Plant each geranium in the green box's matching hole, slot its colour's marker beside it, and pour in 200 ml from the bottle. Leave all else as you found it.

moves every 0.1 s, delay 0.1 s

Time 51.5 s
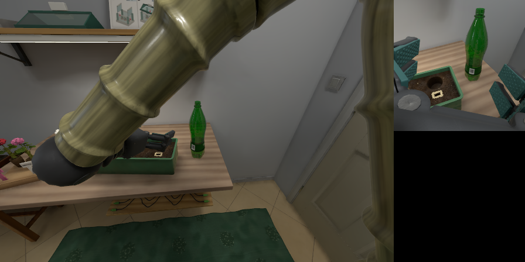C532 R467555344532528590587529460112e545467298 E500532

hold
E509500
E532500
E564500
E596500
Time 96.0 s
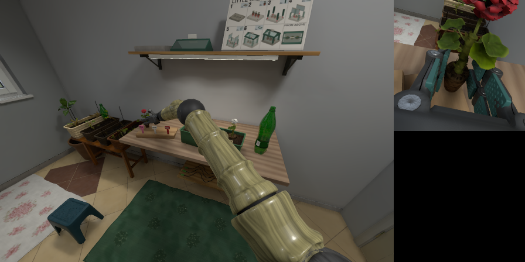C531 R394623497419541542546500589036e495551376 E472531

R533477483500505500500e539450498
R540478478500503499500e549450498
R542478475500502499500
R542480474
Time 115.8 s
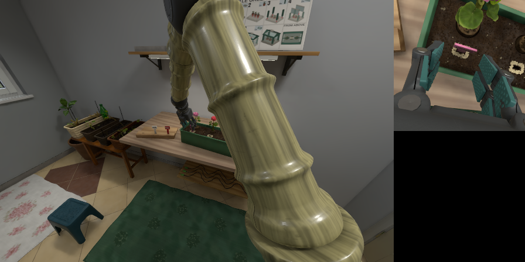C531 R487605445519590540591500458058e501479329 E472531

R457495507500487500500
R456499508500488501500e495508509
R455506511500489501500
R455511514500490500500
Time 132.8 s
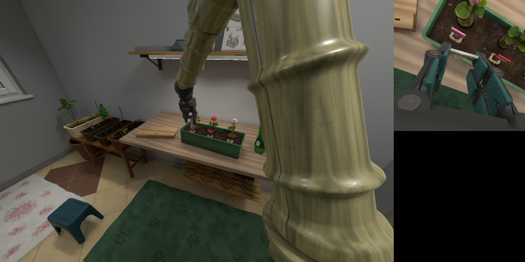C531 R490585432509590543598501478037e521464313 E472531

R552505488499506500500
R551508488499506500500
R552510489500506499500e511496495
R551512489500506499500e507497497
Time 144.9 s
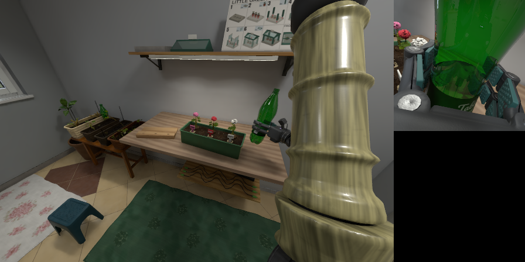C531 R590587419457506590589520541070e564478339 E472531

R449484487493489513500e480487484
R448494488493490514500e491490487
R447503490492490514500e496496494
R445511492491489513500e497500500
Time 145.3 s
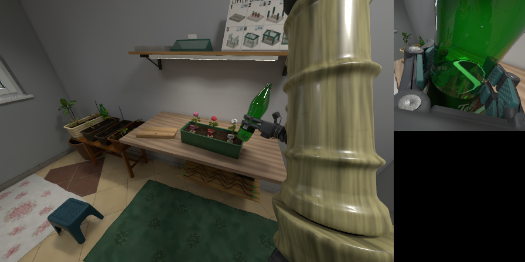C531 R569580413443505582576543550070e553472333 E472531

R444514492490489512500e497503504
R445515492490490512500
R446515492490490512500
R446517492489490511500
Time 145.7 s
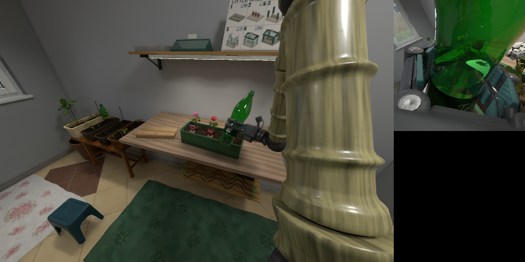C531 R548585410432504573560560552070e552472334 E472531

R446517492488490511500
R447517492487490511500e497511514
R447518492487489510500e497512516
R448518492487489510500e494514518
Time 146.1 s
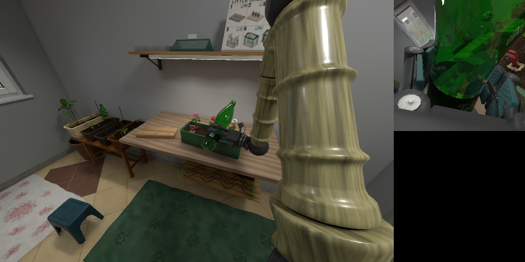C531 R524592406422503562541578548070e549476339 E472531

R448519493486490509500e492516518
R448520492485490509500
R449519492485490508500e501519520
R456519493487491507500e505519520
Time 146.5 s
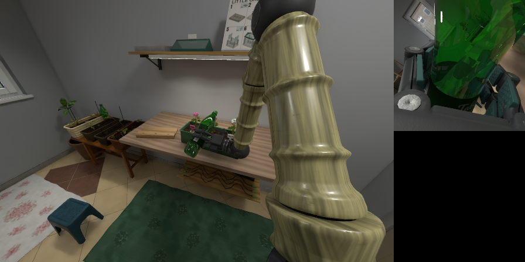C531 R499602403412502547520592534070e546483347 E472531

R466518495488493506500e500519518
R479511496490495505500
R490503496491498504500
R498498496492500504500
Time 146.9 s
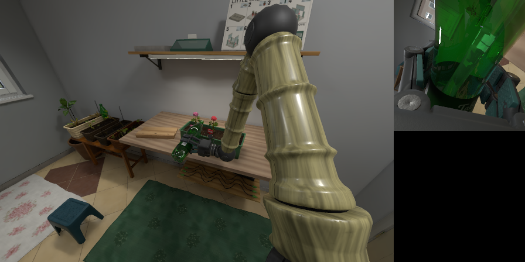C531 R484609400407501537509598518070e547490354 E472531

R499497497492500504500
R499498499
R499498500
R499498500500500500500
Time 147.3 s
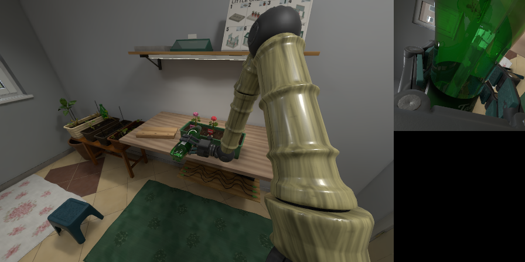C531 R483609399407501537504600508070e549490355 E472531

hold
R500499499
hold
hold
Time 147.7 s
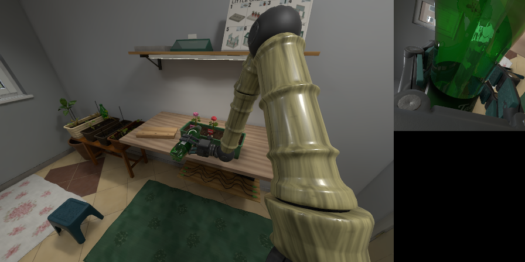C531 R483609400407501537504600508070e549490354 E472531

hold
hold
hold
hold
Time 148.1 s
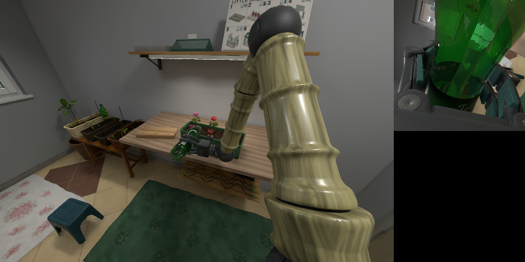C531 R483609399407501537504600508070e549490355 E472531

hold
hold
hold
hold
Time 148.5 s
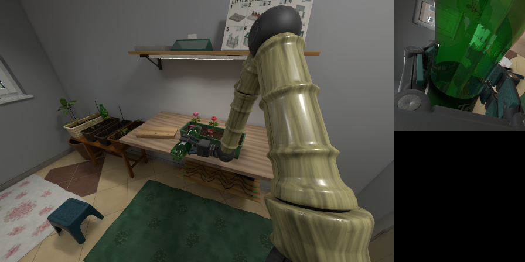C531 R483609399407501537504600508070e549490355 E472531

hold
hold
hold
hold
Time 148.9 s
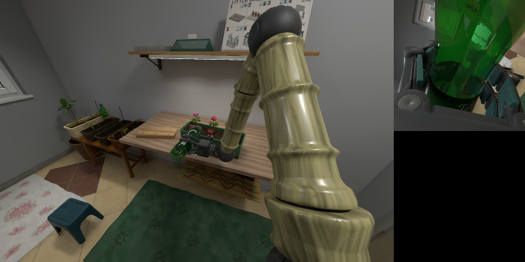C531 R483609399407501537504600508070e549490355 E472531

R500495499497500502500
R500491499493500504500
R500487499493499504500
R500487499494499503500
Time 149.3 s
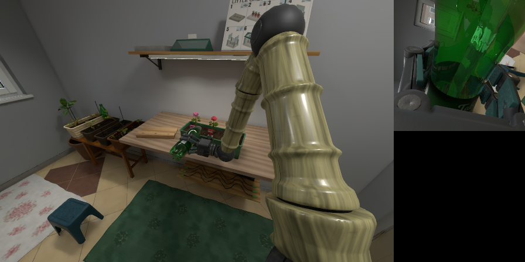C531 R483607399407500537501600502070e551490354 E472531

R500491499496500501500
hold
hold
R499499500501500500500
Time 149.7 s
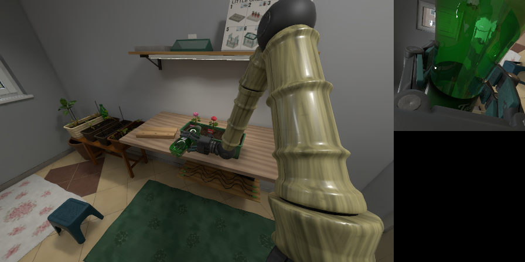C531 R483603399407500536498600496069e553487351 E472531

hold
R500499499
hold
hold
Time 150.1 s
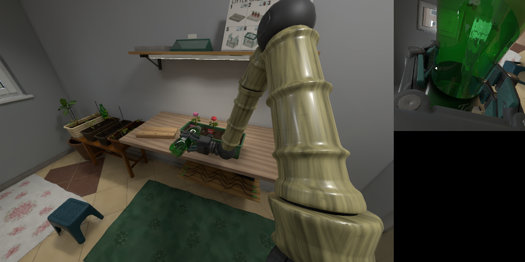C531 R483604399407500536498600496068e553487351 E472531

hold
hold
hold
hold
